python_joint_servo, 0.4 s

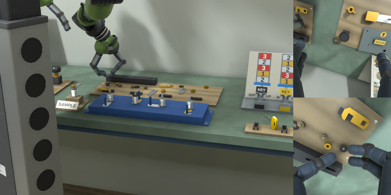R joints -59 12 61 -42 -76 -80, 361 111 45, 0 -1 -100, -87 49 -1, 18, tips 0 -18 129, 12 18 130, -12 17 130. L joints 14 -30 130 -31 -110 -77, 244 298 215, 8 -12 -99, -57 81 -15, 126, tips 0 75 145, 12 -74 147, -12 -74 147. Torso joints 833. Base. Camera -737 -1037 552, 70 62 -35, 65 -76 -1
right.servo_j([-1.035, 0.201, 1.062, -0.731, -1.325, -1.389])
right.gripper.move(0.018)
right.move_thumb(0.000, -0.018, 0.129)
right.move_index(0.012, 0.018, 0.130)
right.move_middle(-0.012, 0.017, 0.130)
left.servo_j([0.239, -0.521, 2.270, -0.547, -1.915, -1.346])
left.gripper.move(0.126)
left.move_thumb(0.000, 0.075, 0.145)
left.move_index(0.012, -0.074, 0.147)
left.move_middle(-0.012, -0.074, 0.147)
torso.move(0.833)
base.move(0.000, 0.000, 0.000)

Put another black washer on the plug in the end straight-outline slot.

right.servo_j([-1.036, 0.246, 0.969, -0.738, -1.287, -1.352])
right.gripper.move(0.019)
right.move_index(0.012, 0.017, 0.130)
left.servo_j([0.241, -0.520, 2.270, -0.546, -1.915, -1.348])
